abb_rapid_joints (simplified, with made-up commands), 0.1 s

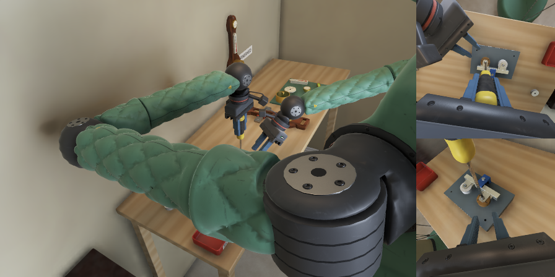R joints 53 58 -82 118 -106 38 -19, 637 -136 72, 19 64 -74, 96 -28 0, 30. L joints 79 23 -92 109 -102 87 -75, 655 -72 194, 0 0 -100, -33 94 0, 29. Torso joints 826. Camera -56 457 848, 69 -38 -61, -55 -83 -10
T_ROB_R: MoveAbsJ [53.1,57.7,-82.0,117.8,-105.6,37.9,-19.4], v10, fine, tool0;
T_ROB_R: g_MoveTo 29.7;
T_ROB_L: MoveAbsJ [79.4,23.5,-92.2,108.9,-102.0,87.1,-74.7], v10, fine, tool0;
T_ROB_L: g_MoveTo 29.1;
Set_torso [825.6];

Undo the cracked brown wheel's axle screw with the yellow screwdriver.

T_ROB_L: MoveAbsJ [80.8,23.4,-93.7,108.9,-101.1,85.8,-100.9], v60, fine, tool0;
T_ROB_L: g_MoveTo 0.0;
